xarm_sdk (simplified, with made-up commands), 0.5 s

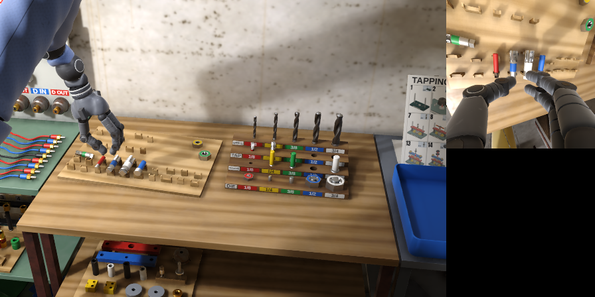R 441 -774 107, -25 -20 -95, -76 -57 32, 17, tips 0 -20 177, 15 19 178, -15 19 178. Base. Camera -827 -118 967, 64 -56 -53, -66 -76 1
arm.set_servo_cartesian([440.6, -773.6, 106.8, 161.3, -0.3, -52.9])
arm.set_gripper_position(93)
arm.move_thumb(0.0, -20.3, 176.6)
arm.move_index(15.2, 18.9, 178.4)
arm.move_middle(-15.2, 18.9, 178.1)
base.move(0.0, 0.0, 0.0)

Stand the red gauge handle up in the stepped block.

arm.set_servo_cartesian([496.7, -752.2, 89.6, 155.7, -0.5, -52.9])
arm.move_thumb(0.0, -20.5, 177.0)
arm.move_index(15.2, 19.0, 178.3)
arm.move_middle(-15.2, 19.1, 178.4)
base.move(0.0, 0.1, 0.0)
